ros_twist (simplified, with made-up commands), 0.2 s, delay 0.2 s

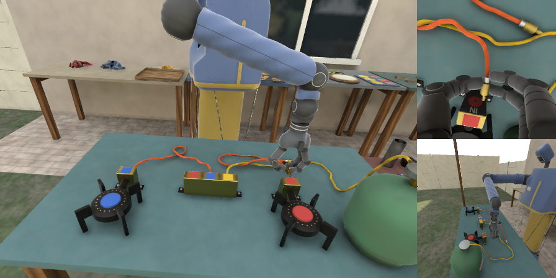R 698 179 59, 0 0 -100, -11 99 0, 9, tips 0 -17 157, 15 13 160, -15 15 160. Base. Camera 1338 -171 575, -86 6 -51, 4 100 4

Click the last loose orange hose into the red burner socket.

twist: {linear: {x: 0.004, y: -0.002, z: -0.029}, angular: {x: 0.00, y: 0.00, z: -0.02}}
gripper: {position: 0.000}
thumb: {thumb_x: 0.000, thumb_y: 0.000, thumb_z: 0.000}
index: {index_x: 0.000, index_y: 0.000, index_z: 0.000}
middle: {middle_x: 0.000, middle_y: 0.000, middle_z: 0.000}
cmd_vel: {linear: {x: 0.000, y: 0.000}, angular: {z: 0.00}}
